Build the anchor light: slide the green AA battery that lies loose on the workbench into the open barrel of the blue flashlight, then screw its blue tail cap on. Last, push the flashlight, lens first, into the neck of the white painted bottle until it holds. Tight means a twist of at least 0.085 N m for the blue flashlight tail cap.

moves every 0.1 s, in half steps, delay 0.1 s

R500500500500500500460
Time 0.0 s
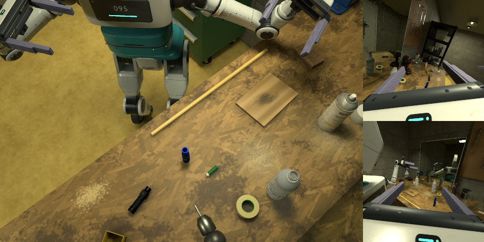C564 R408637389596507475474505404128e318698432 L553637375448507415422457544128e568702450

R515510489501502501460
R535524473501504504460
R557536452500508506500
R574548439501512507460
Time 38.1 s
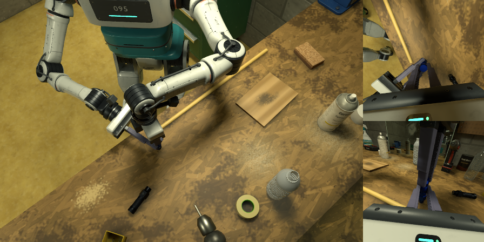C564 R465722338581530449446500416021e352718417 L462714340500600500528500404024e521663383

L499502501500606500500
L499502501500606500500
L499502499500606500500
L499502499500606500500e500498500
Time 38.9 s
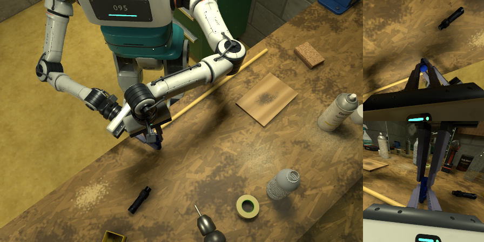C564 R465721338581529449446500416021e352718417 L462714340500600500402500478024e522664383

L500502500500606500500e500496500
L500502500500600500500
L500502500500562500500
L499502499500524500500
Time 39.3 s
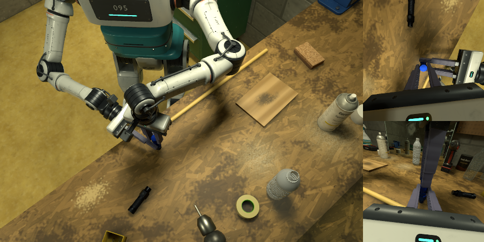C564 R465722338580529448445500416021e353718417 L462714340500600500413500549025e522663383

hold
hold
R503500503500496500533 L499502499500500500530
hold
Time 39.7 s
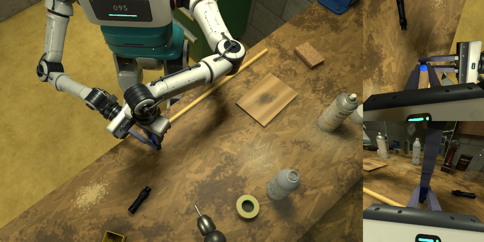C564 R465722338580529448445500416021e352718417 L462714340500600500415500553024e521663383

hold
hold
hold
hold
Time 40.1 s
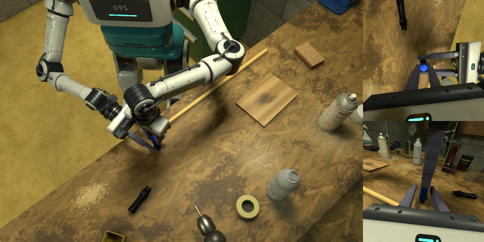C564 R466721338581529449447500416054e352718417 L462714340500600500415500553039e521663382

hold
hold
R494498503 L500496500
R464488520 L500478503496500501500
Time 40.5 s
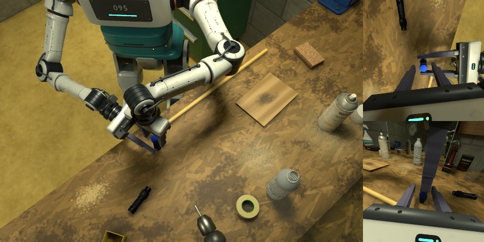C564 R465721338581529449447500415054e352717417 L462714340500600500415500553054e521663382

R434474540 L501464504490498504500
R425460548504500507500 L503476506473492509500
R431450546509500516500 L504498507458488514500
R438442542515500522500 L507508510454486518500
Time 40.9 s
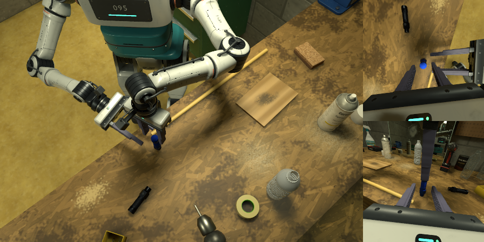C564 R451715347580533449446500416054e338713422 L462709341496599485413504549054e531663386

R441442539516500523500 L505508511453486520500
R452450531513500520500 L504508513451488521500e571520546
R467464523509500516500 L502506514453488522500
R484482512505498509500 L504504516455490523500
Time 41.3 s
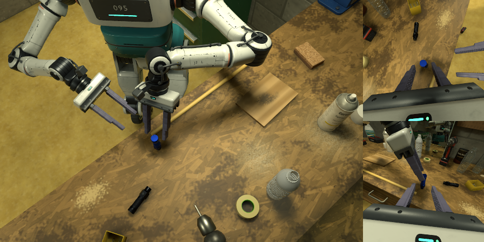C564 R440703354573550453446500416054e331701418 L463711343485584448408506538054e547669396

R494494503 L504504516455492523500
R500498500501500501500 L504502513464492520500
L503500509475494515500
L501500504486498508500
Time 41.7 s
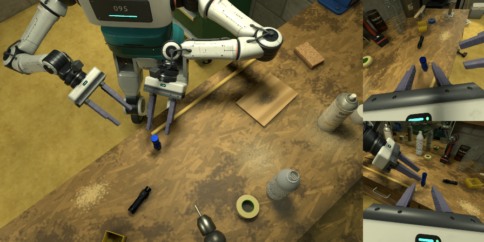C564 R439701355571553454446500416054e331700417 L464711346477562425405501530054e555676404

R499502499 L501500501493500504500
hold
hold
hold
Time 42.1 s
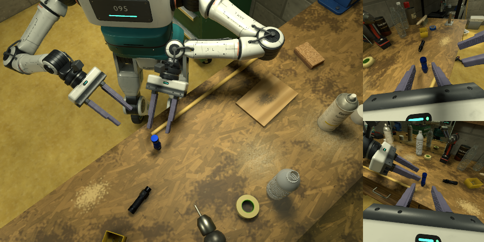C564 R438702355571553454446500416054e331700417 L464711347475557422405500530054e556677405

L495516486
L490534471
L488540467
L488536470
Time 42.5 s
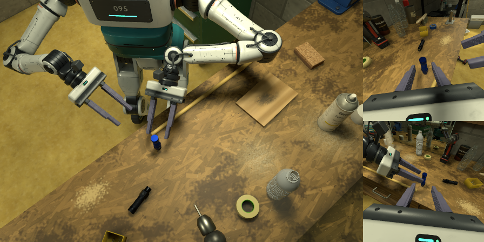C564 R438702355571553454446500416054e331700417 L463717342475558422405500530054e554680404

L490528474
L492520477
L496510487
hold
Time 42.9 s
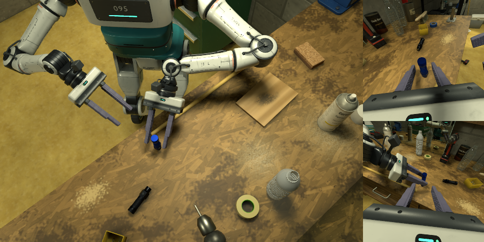C564 R438702355571553454446500416054e331700417 L461722337475558422405500530054e552682402

L501500499
L500500500500500500460
L500500500500500500460
L500500500500500500460
hold
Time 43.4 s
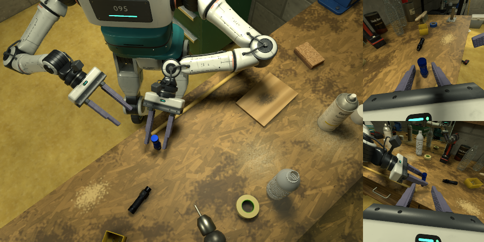C564 R438702355571553454446500416054e331700417 L461722337475557422405500530054e552682402

L500500500500500500460
L500500500500500500469
hold
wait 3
L500470500
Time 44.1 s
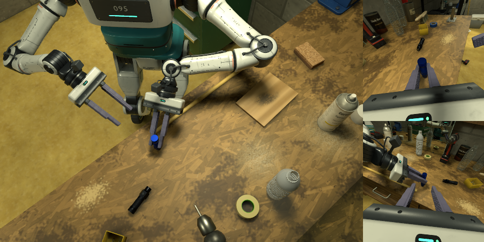C564 R438702355571553454446500416054e331700417 L461722337475558422405500530021e552682402

L504440499500498500500
L524422491499494499500
L550414480496488498500
L575420471494480500500
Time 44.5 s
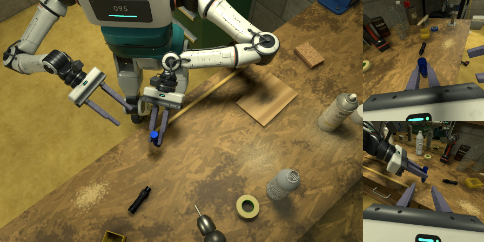C564 R438702355571553454446500416054e331700417 L463711336477557421404500528021e553677402

L587432465493474498500
L593438462492474497500
L596442462490474498500
L597442464492474500500
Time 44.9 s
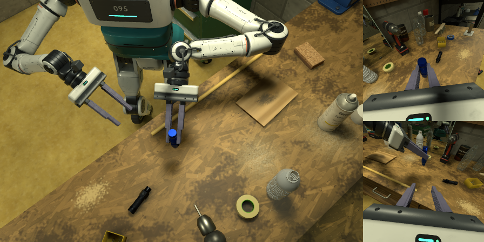C564 R438702355571553454446500416054e331700417 L484693328494553415400503509021e560670409

L596442465492474500500
L595440464490476498500e516482523
L595440464487476498500e515484522
L596440465487474498500
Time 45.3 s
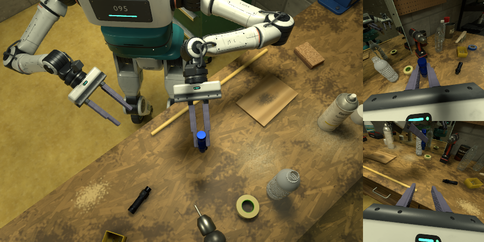C564 R438701355571553454446500416054e331699418 L506680319511547412401503490021e563666414

L596442465489474500500
L596442465489476500500
L597444466487476498500
L595456466487480498500
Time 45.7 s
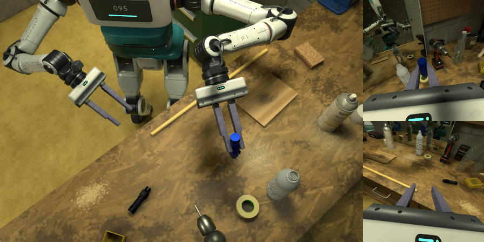C564 R438702355571553454446500416054e331699418 L527667311528539412404501471021e564665416

L592470466492488500500
L587488468496494498500
L583502469
L570506473
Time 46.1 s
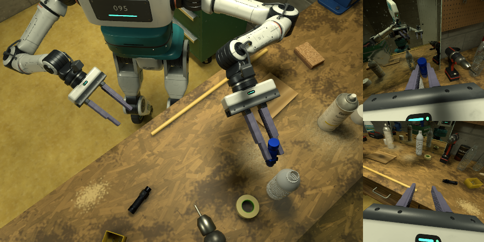C564 R438702355571553454446500416054e331699418 L548662304535535413407500462021e566665419

L554504479
L536502486
L522500491
L513500496
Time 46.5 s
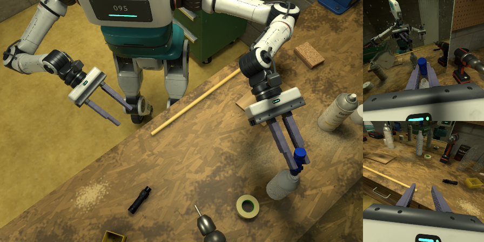C564 R438702355571553454446500416054e331699418 L559663299535534413407501463021e567666421

L509500497
L504500499
L501498499
hold
